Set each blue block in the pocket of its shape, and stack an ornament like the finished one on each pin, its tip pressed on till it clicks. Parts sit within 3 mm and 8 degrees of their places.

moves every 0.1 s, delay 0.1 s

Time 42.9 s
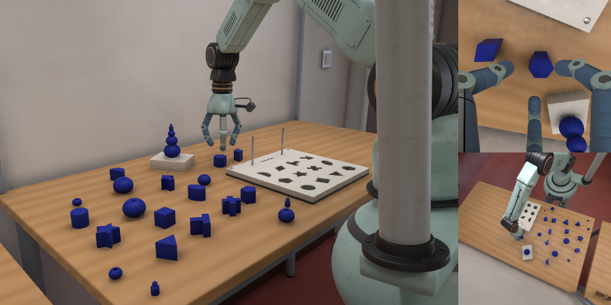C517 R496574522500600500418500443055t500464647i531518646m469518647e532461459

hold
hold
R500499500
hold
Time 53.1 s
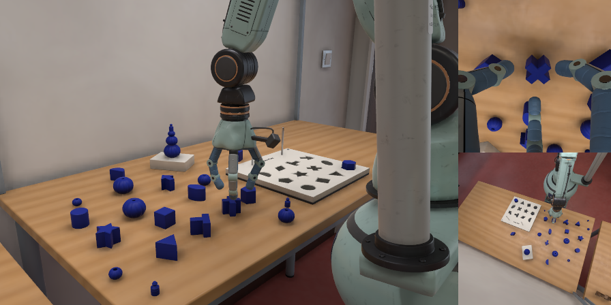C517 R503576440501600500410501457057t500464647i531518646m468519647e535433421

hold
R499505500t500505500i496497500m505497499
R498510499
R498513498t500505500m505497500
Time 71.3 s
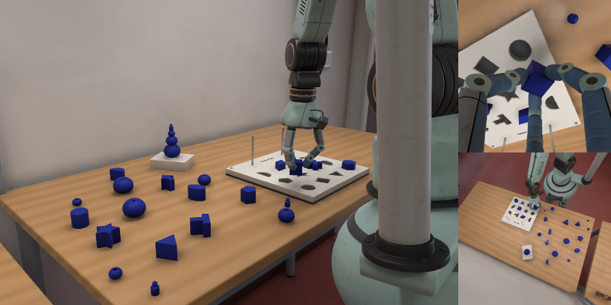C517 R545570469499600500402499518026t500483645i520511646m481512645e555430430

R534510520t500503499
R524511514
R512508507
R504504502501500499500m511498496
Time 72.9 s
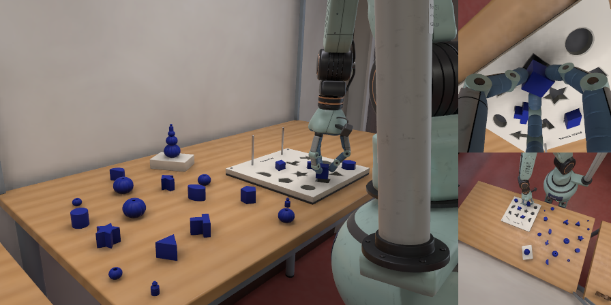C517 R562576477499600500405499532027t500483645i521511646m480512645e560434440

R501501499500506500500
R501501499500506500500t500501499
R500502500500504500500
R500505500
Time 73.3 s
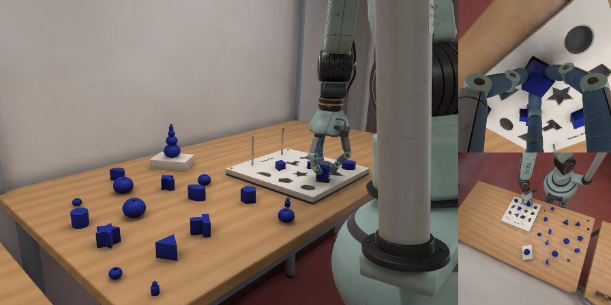C517 R562577477499600500408499540027t500483645i521512646m480512645e560434441

R500507500
R500507500
R500507500
R500506500i485498494
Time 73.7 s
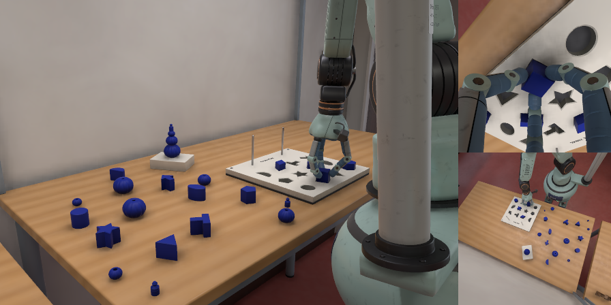C517 R562580477499600500409499542027t500482645i521511646m480512645e560436443

R500505500
Rt501501500
hold
Rt501501500i486497495
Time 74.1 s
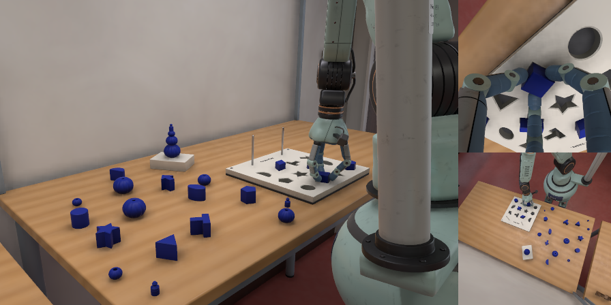C517 R562582477499600500409499541027t500482645i520512646m479512645e560437445

Rt501501500
Ri489498496m509499497
Ri496499499m503500499
R500499500t500499500i501501500m499501500
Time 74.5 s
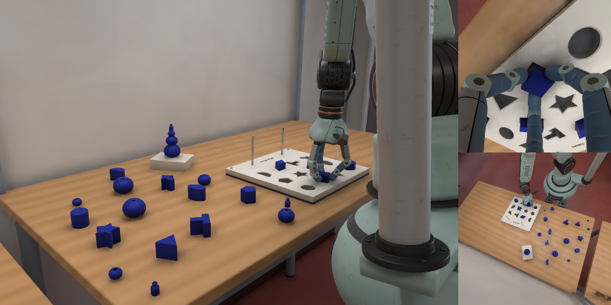C517 R562582477499600500409499541027t500482646i520512646m479512645e560437445

Rt500496500i503502500m497502500
Rt500494500i504503500m496502500
Rt500485501i511507500m488507501
R500498500t500486501i508505500m491505501
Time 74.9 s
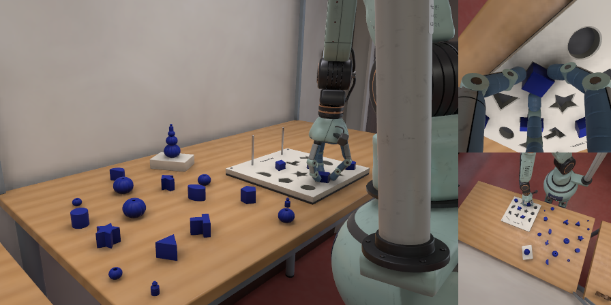C517 R562581477499600500409499541034t500479646i523513646m476514646e560437445

R500489500m495503500
R498479499
R487472494500501500500m501500500
R474472489t500499500
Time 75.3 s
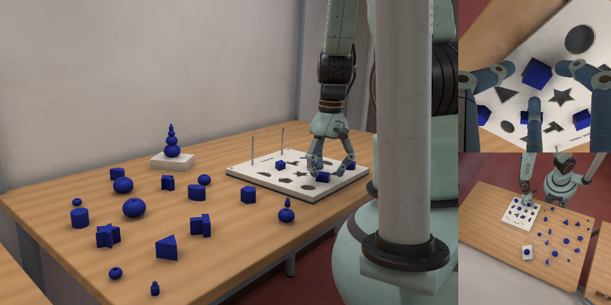C517 R562577477499600501409499541055t500465647i531518646m469518646e560434440

R464479485
R457488482
R454495481
R453498481499501500500
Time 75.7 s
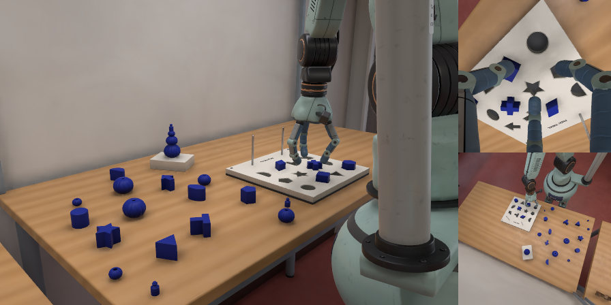C517 R547567471500600501409499542056t500464647i531518646m469518646e556429428

R453501481
R454504480
R456508481
R458513483499501501500
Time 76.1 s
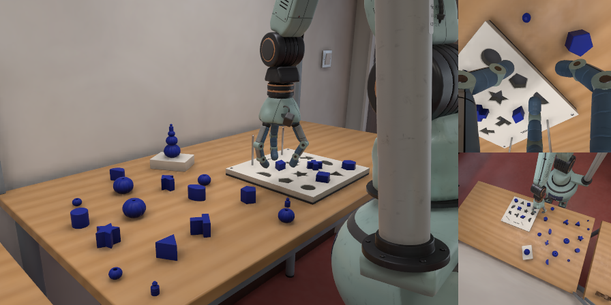C517 R527568462501600501410500543056t500464647i531518646m469518646e550429424

R469519487
R481521493
R492514497500500501500
hold
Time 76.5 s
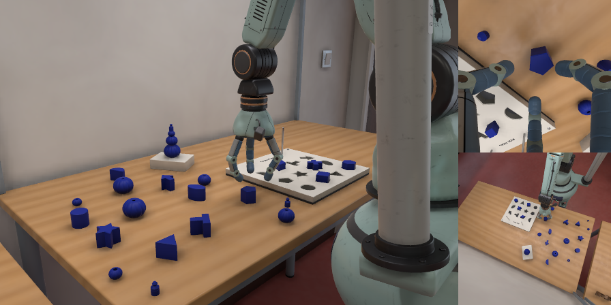C517 R514575457501600500410501544056t500464647i531518646m469518646e540434428

hold
hold
R499504499t500505500i496498500m504497500
R498509498500499500500
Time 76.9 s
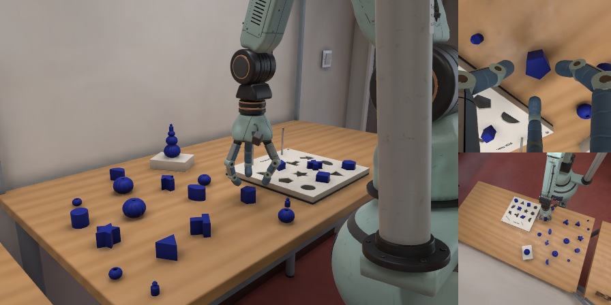C517 R513576456500600500410500544056t500464647i531518646m469518646e539434429

R498513498t500505500i496498500
R499513498t500505500i497497500m504498500
R500511499t500505500i497497500m504498500
R500508500t500505500i497498500m504498500
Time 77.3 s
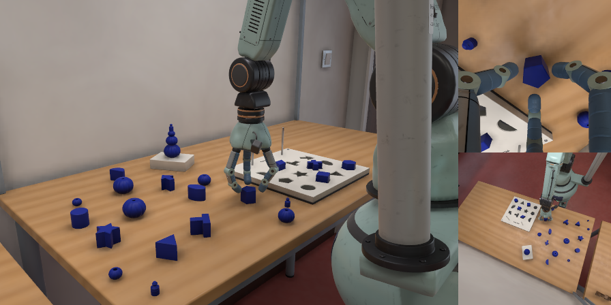C517 R513581456500600500410500543045t500470647i527516646m473515646e536437431

R500504500t500505500i496498500m504498500
Rt500505500i496498500m504498500
Rt500505500i496498500m504498500
Rt500505500i496498500m504498500
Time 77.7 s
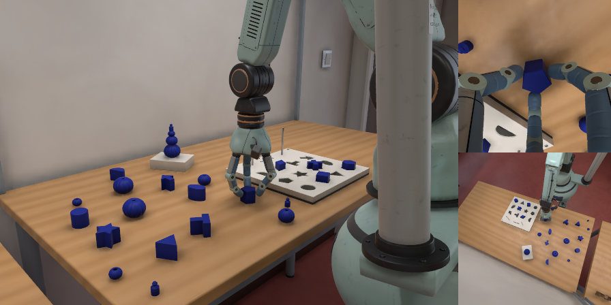C517 R513583456500600500410500543034t500477647i523513646m478513646e535438433

R500499500t500501500i501500500m504498500
R501492501t500503499i497498499m503498499
R503484503500499500500t500506497i493495497m506496497
R511479509500493500500t500507497i491495496m507496496
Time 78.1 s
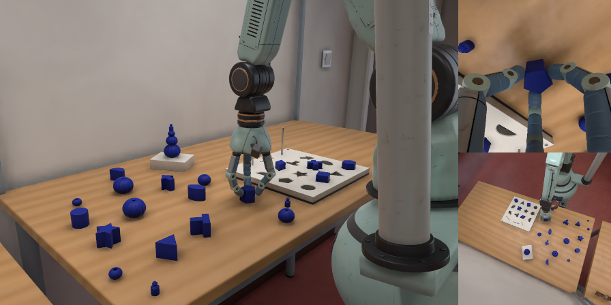C517 R513581456500600500410500543031t500479647i523513647m480512647e536438432

R520478517500486500500
R529485525500481500500
R534492530500478500500i491495496m507496497
R535498531500477499500t500507497i490494496m508496497
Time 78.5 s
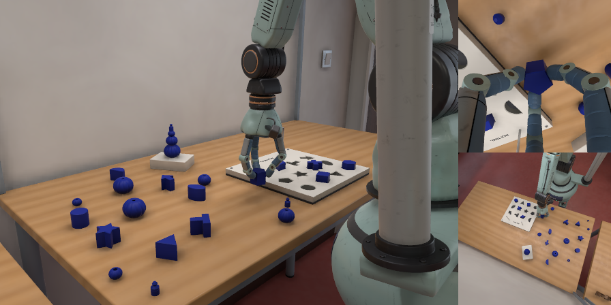C517 R521573463499600500403499526028t500480646i521512646m481511646e544433429

R534502530500479499500t500508496i489493495m509495496
R528506524501485499500
R520508517501492499500t500508497
R510506509
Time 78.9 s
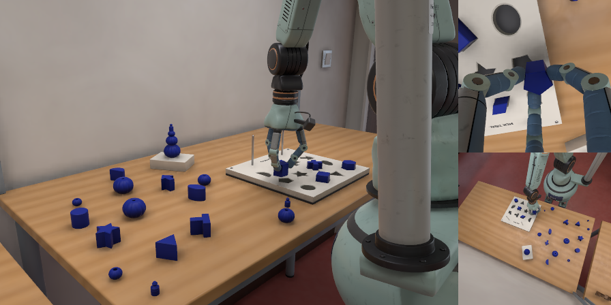C517 R535573475499600500400499497028t500480646i521512646m481511646e549434435

hold
hold
hold
R500502501500499500500m510496496
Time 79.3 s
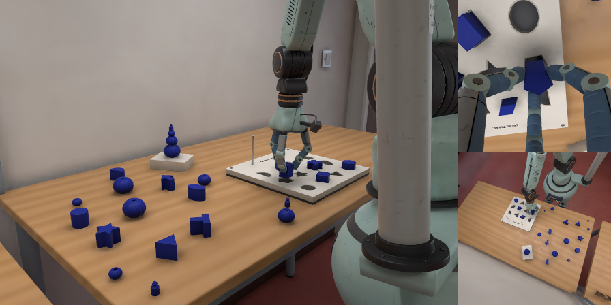C517 R537575477500600500400500494028t500480646i521512646m481511646e550435438

R501504501500498500500
R501506501500498500500
R500506500
R500506500
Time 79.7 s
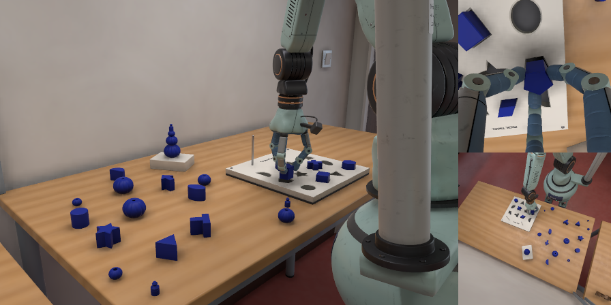C517 R538576477500600500400500492028t500480646i521512646m481511646e549436439

R500507500
R500508500
R500508500
R500506500
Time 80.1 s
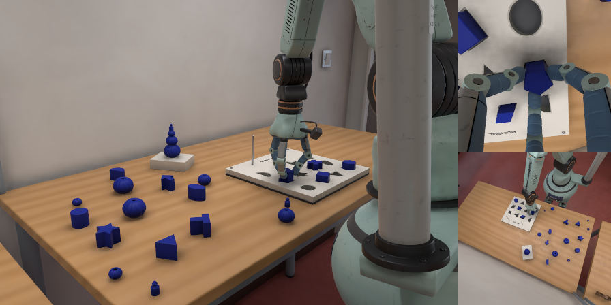C517 R538579477500600500400500492028t500480646i521512646m481511646e548438441

R500504500
R500502500
R500501500
hold
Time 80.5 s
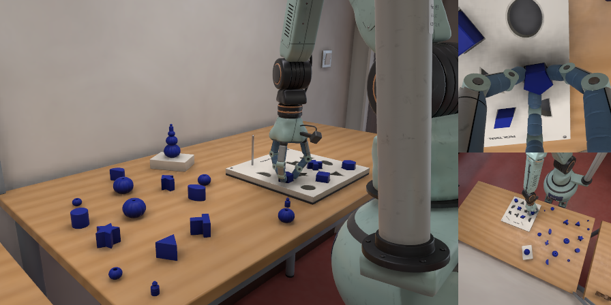C517 R538581477500600500400500492028t500480646i521512646m481511646e548439443

hold
R500500500t500504498i495496498m505498498
Rt500500499i499500500m501500500
R500499500t500498500i502501500m498501500
Rt500496500i503502500m496502500
R500500500t500489500i507504500m492505500
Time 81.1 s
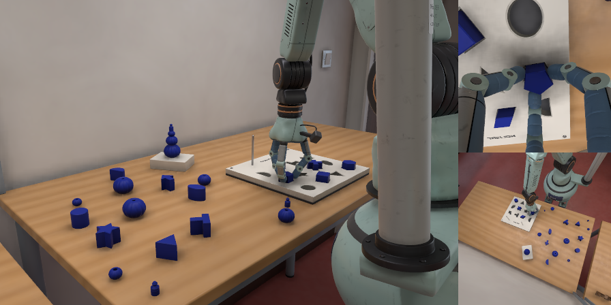C517 R538581477500600500400500492031t500478646i523513646m480512646e548439443

R500499500i507504500
R500489500i503501500m495503500
R497477500
R485470502
